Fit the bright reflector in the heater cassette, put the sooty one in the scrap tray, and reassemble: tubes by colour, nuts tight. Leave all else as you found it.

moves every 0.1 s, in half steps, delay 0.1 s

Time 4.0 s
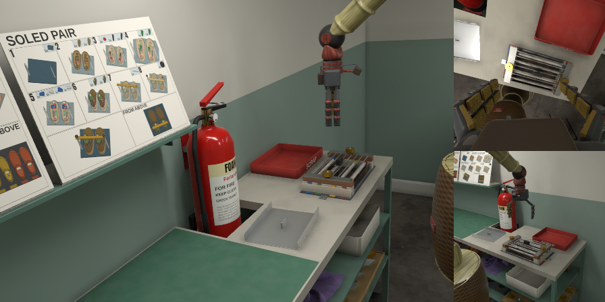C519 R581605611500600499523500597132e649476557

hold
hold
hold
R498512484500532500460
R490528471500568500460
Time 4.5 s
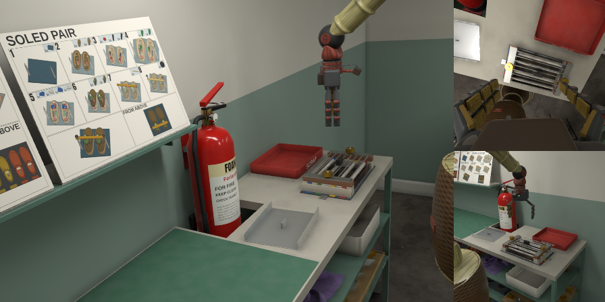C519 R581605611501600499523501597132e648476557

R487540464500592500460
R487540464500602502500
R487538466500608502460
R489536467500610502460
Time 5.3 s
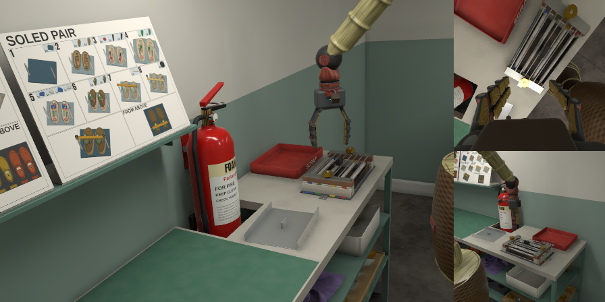C519 R576620599500600500600500496092e641480556

R489536467500594502460
R490530471500576500460
R495518482498544500500
hold
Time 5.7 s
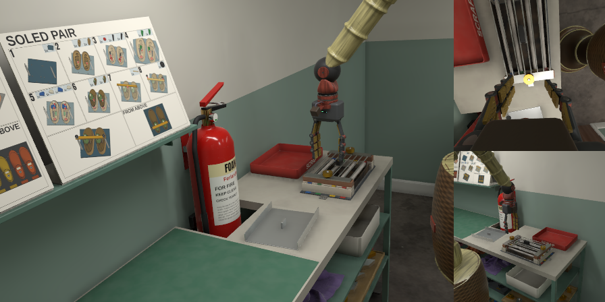C519 R573628592501600501576500435068e636483556

R502496500500502502500
hold
hold
hold
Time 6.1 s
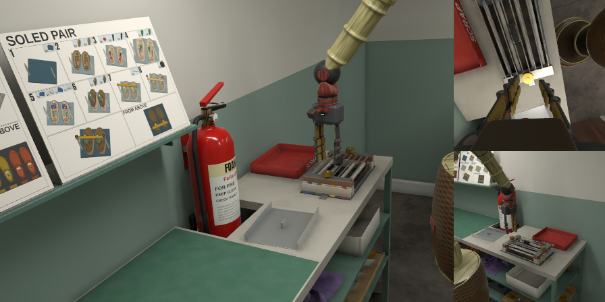C519 R573630591500600500571500430045e635483556

hold
hold
R502494500
hold
hold
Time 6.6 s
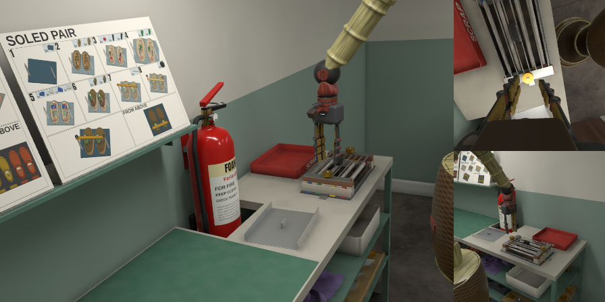C519 R573629591500600500571500430045e635483556

hold
R498506502
R496516503
R498528502
R500534500
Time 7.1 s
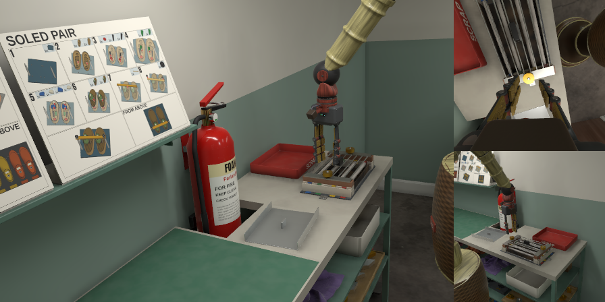C519 R572631592500600500571500430045e634484557

R504536499
R502532500
R504526499
R502520500
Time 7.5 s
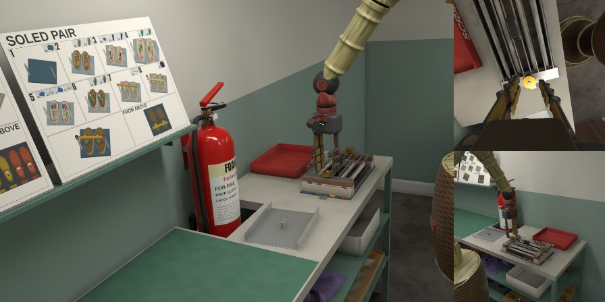C519 R572638592500600500571500430045e630488559

R502510500
hold
hold
R502496498500500500460
R502496498500500500460
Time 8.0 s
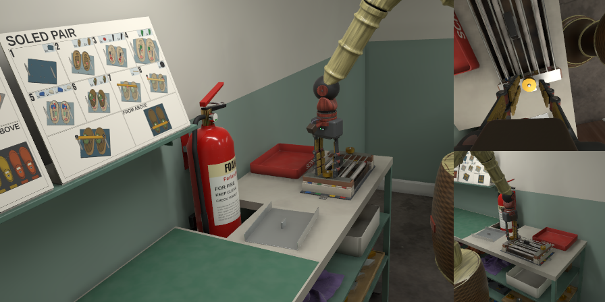C519 R572642592500600500571500430045e628489560

R500496500500500500460
hold
R502498500500500500460
R502498500500500500463
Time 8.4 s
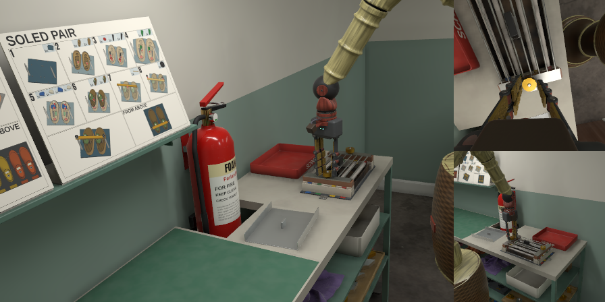C519 R572641592500600500571500430033e628489560

R502498500
hold
hold
hold
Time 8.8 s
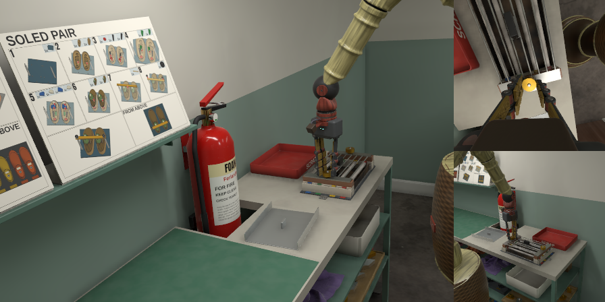C519 R572641592500600500571500430031e628489560

hold
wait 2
R502498500500452500500
R502498500500404500500
R502498500500382500500
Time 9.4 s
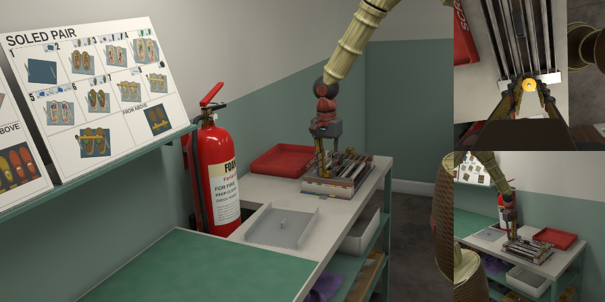C519 R572641592500600500585500447031e628489560

R502498500500382500500
R502498500500380500500
R502498500500380500500
R500498500500380500500
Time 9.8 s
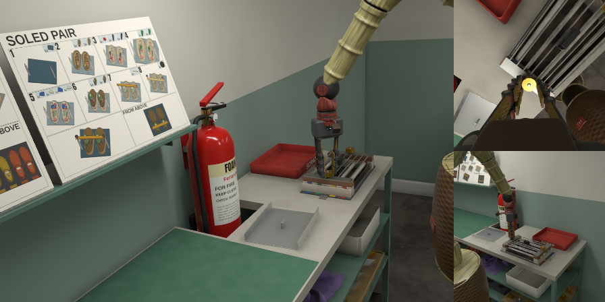C519 R572641592500600500596500528031e628489560

R500498500500380500500
R500498498502380500500
R500498498502380502500
R500498498500380500500
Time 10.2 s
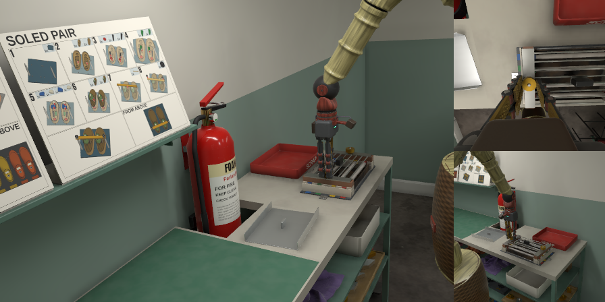C519 R572641592500600500542500591031e628489560

R500498498500380500500
R500498498500380500500
R500498498500380500500
R501498496500380500500
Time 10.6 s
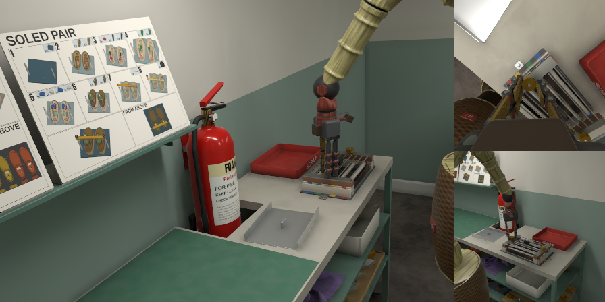C519 R572641592500600500459500591031e628489560

R501498496500380500500
R501498496500380500500
R501496496500380502500
R501496496500380502500
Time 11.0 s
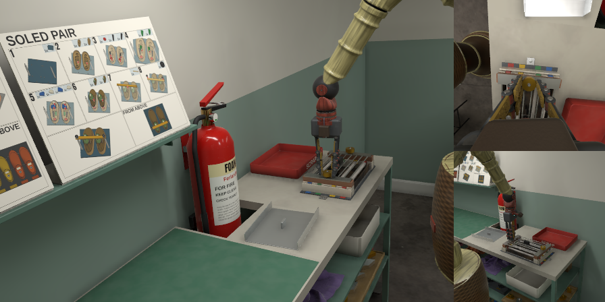C519 R572641592500600500404501529031e629489560

R501494496502380500500
R503492495502380500500
R504490497500388500500
R504490497500428500500
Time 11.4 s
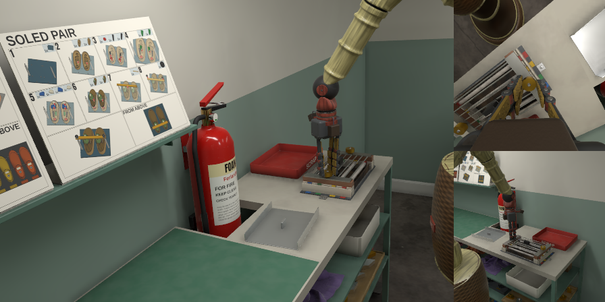C519 R572641592500600500415500448031e629489560

R504490497500470500500
hold
hold
R504494497500498500513
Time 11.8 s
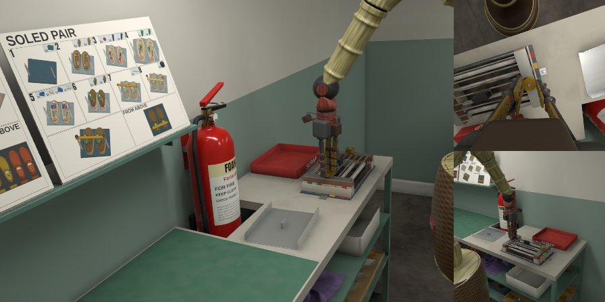C519 R572641592500600500429500430031e629489560

R504496497500494500500
R504496497500494500500
R504496497500504500500
R504498497500546500500
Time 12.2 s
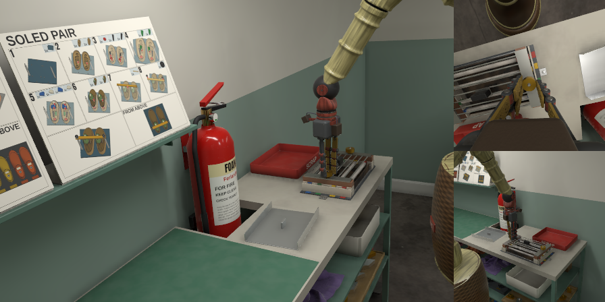C519 R572641592500600500431500427033e629489560

R502498498498594500500
R500498500498620500500
R500498500500626500500
R502498500500626500500
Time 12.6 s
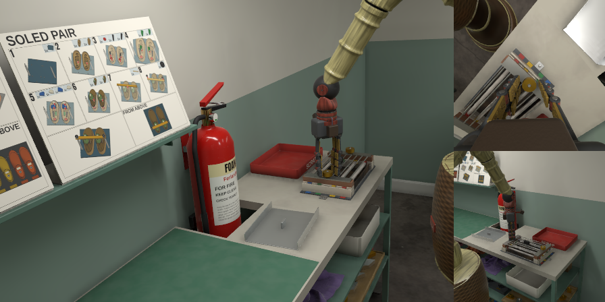C519 R572641592500600500401500484044e629489560

R502496500500626500500
R502496500500626500500
R502496500500624500500
R502498500498624500500
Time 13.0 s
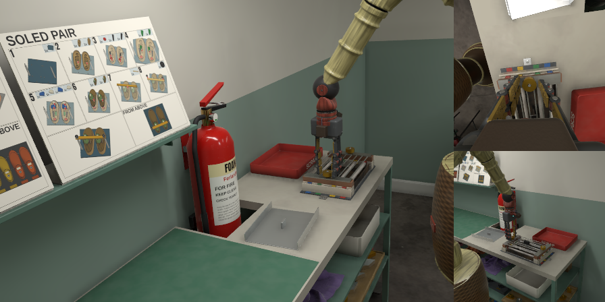C519 R572641592500600500426500567044e629489560

R502496500498626502500
R502498500500626500500
R502496498500626500500
R502498498500624500500
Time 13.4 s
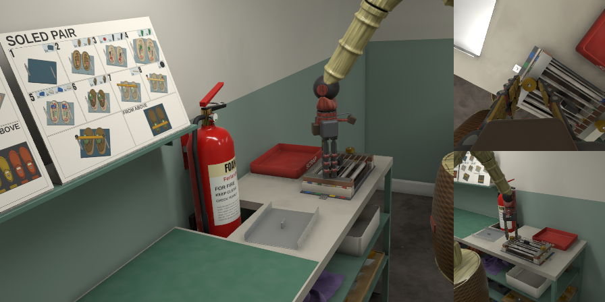C519 R572641592500600500506500600044e629489560

R502496500500624500500
R504498499498626500500
R502496500498626502500
R502498500500626502500
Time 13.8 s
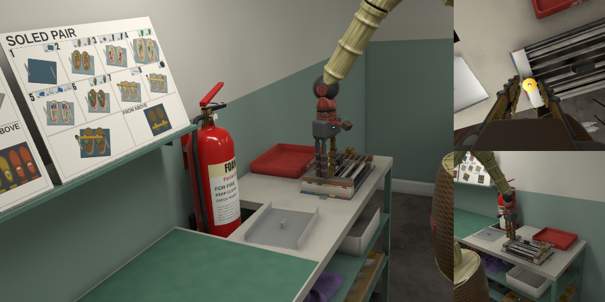C519 R572641592500600500581500558044e629489560

R502496500500626500500
R502498498498626500500
R502496500498624500500
R502498500500624500500
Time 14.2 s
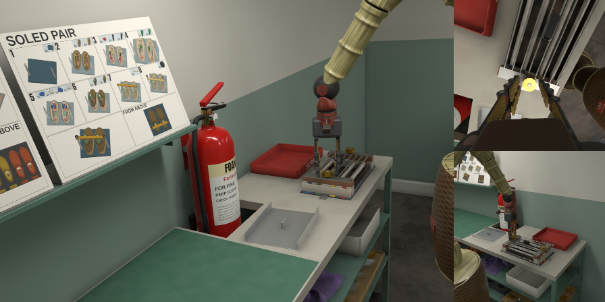C519 R572641592500600500596500473044e629489560

R502496500500626500479
R502498498500626500500
R502496500500626500500
R502498500500624502500
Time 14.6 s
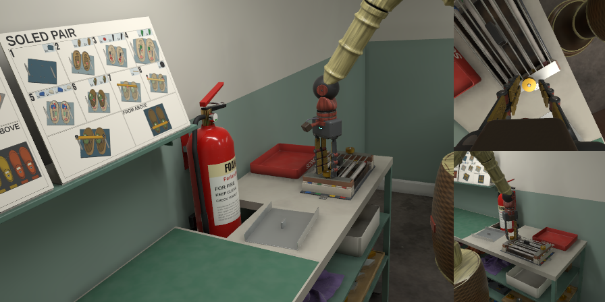C519 R572641592501600500539500408044e629490560

R500496500500608502500
R502496498500526500500
R502496498500436500500
R502496498500386500500
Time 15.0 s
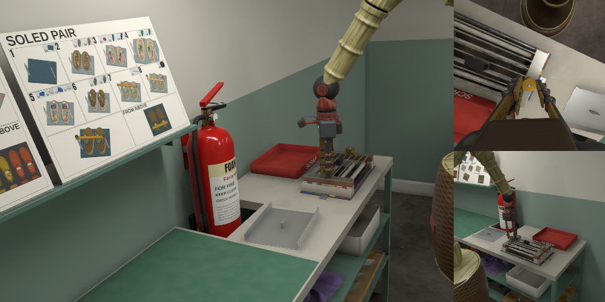C519 R572641592500600500496500400031e629490560

R502496498500376500500
R502496498500376500500
R502496498500376500500
R502496498502376500500
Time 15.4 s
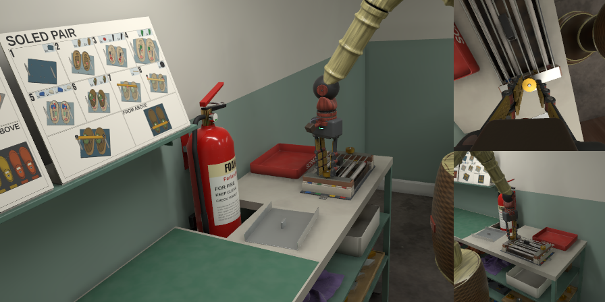C519 R572641592500600500574500433031e629490560

R502496498502376500500
R502496498500374500500
R502496498500374500500
R502496498500376500500
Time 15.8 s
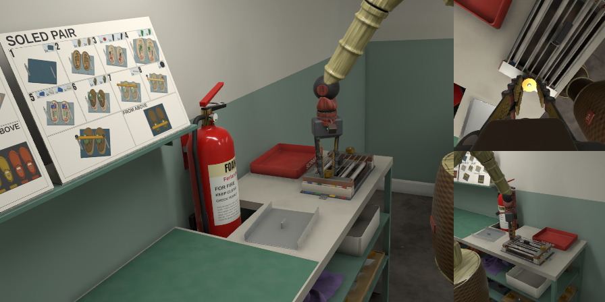C519 R572641592500600500599500515031e629490560

R502496498500376500500
R502496498500376500500
R502496498502376500500
R502496498502376500500
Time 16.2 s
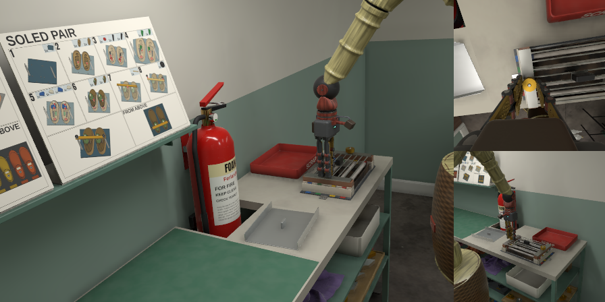C519 R572641592500600500542501591031e630490560

R502496498502376500500
R502496498502376500500
R502496498502374500500
R502496498502374500500
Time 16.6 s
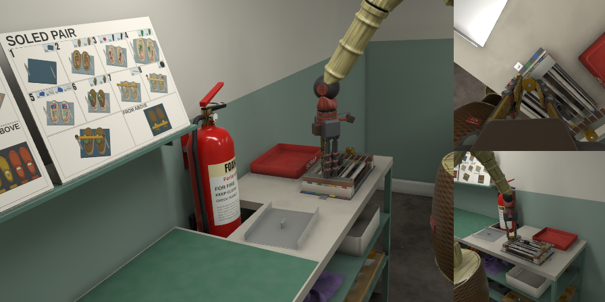C519 R572641592500600499456501590031e630490560

R502496498502376500500
R502496498502376500500
R502496498502376502500
R502494498502374502500
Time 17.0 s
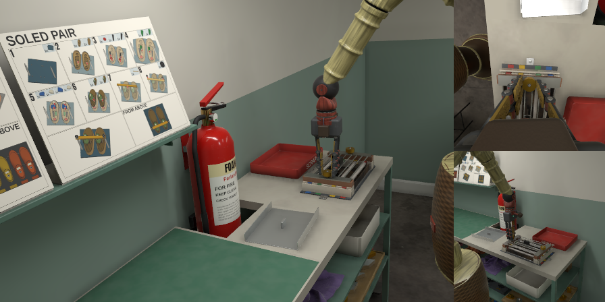C519 R572641592500600499406501533031e629490560

R502492498502374502500
R502490498502376500500
R502490498500384500500
R502490498500424500500
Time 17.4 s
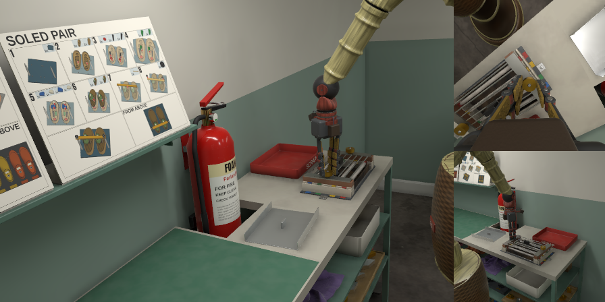C519 R572641592500600500414500449031e630490560

hold
hold
hold
R502492498500496500513
R502496498500492500500
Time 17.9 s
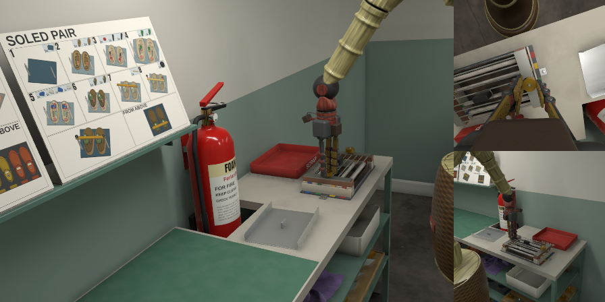C519 R572641592500600500428500430031e630490560

R502496498500494500500
R502496498500504500500
R500496500500548502500
R500498500500594502500
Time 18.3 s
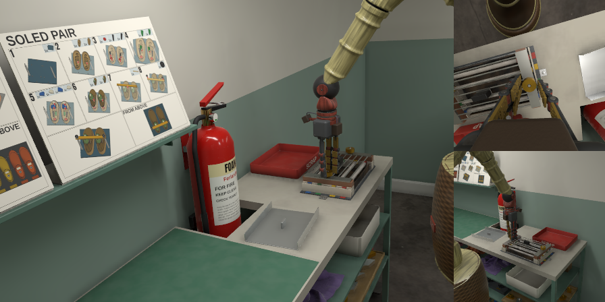C519 R572641592500600500430500428043e630490560

R502498500500620500500
R502498500498624500500
R502496500498626500500
R502496500500626500500
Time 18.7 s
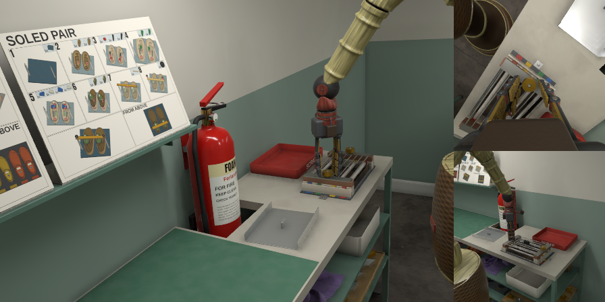C519 R572641592500600500400500495044e630490560

R502496500500626500500
R502498500500624500500
R502498500500624500500
R502498500500626500500
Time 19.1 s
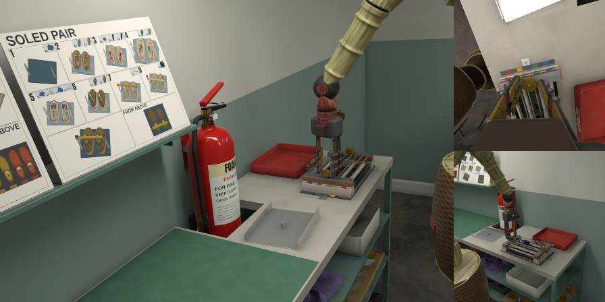C519 R572641592500600500434500575044e630490560

R502496498500626500500
R502496498498626502500
R502496500498626502500
R504498499498626500500
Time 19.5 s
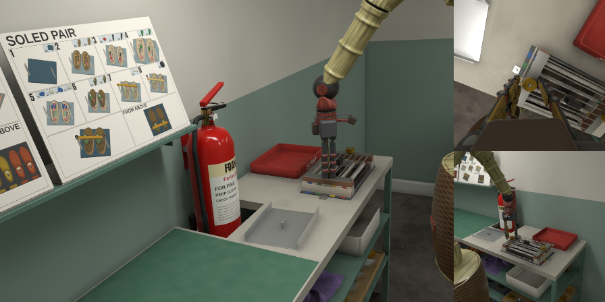C519 R572641592500600500517500599044e630490559

R502498500500624500500
R502498500500624500500
R502496500500626500500
R502496500498626500500
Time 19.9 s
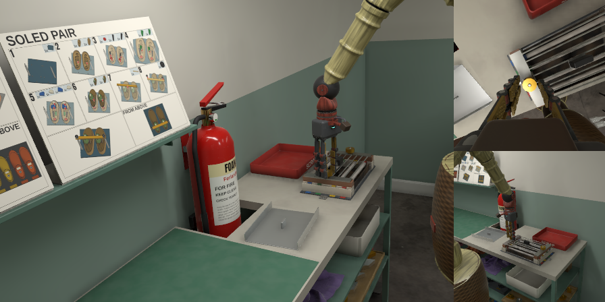C519 R572641592500600500587500549044e630490559

R502496500498624500500
R502498500500624500500
R502498498500626500500
R502496498500626502480
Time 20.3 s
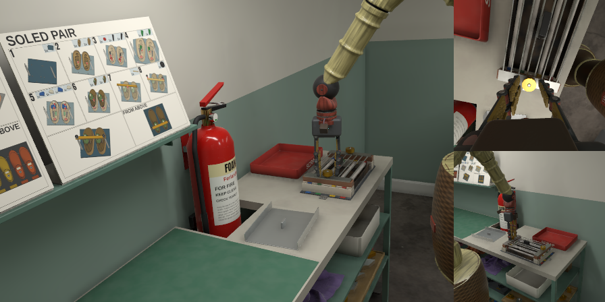C519 R572641592500600500593499463044e630490560

R502496500500626502500
R502496500500626500500
R502498500498626500500
R500498500500608500500
